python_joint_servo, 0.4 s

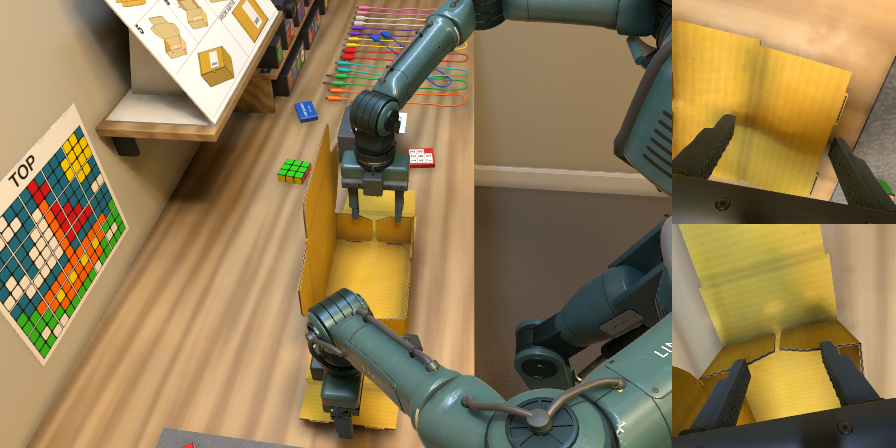R joints 82 28 -101 88 83 -75 -30, 482 -116 861, -1 0 -100, -100 -1 1, 66. L joints 77 44 -104 88 84 -64 47, 478 222 807, -1 -8 -100, -2 100 -8, 88. Torso joints 419. Base. Camera 379 624 1553, 17 -70 -69, -98 -18 -6
right.servo_j([1.424, 0.496, -1.761, 1.537, 1.451, -1.313, -0.515])
right.gripper.move(0.066)
left.servo_j([1.336, 0.760, -1.806, 1.537, 1.464, -1.122, 0.823])
left.gripper.move(0.088)
torso.move(0.419)
base.move(0.000, 0.000, 0.000)

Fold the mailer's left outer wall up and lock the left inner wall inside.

right.servo_j([1.409, 0.498, -1.771, 1.536, 1.431, -1.290, -0.508])
right.gripper.move(0.065)
left.servo_j([1.332, 0.771, -1.742, 1.570, 1.528, -1.109, 0.808])
